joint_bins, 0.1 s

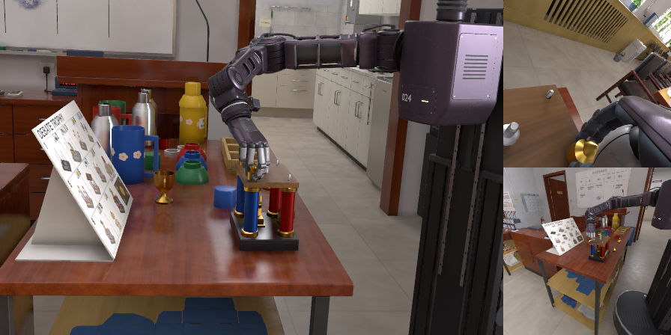R joints 85 37 -99 86 121 -58 -65, 489 -63 929, 0 0 -100, -19 98 0, 18, tips 12 24 104, 20 54 105, 5 55 105, -8 33 53, -18 33 48. Torso joints 683. Base. Camera 1051 1065 1245, -43 -87 -23, -90 43 5

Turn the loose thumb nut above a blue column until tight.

143 131 108 144 108 154 180 10 128 129 127 128 127 128 128 127 128 128 128 127 129 128 127 126 128 128 128
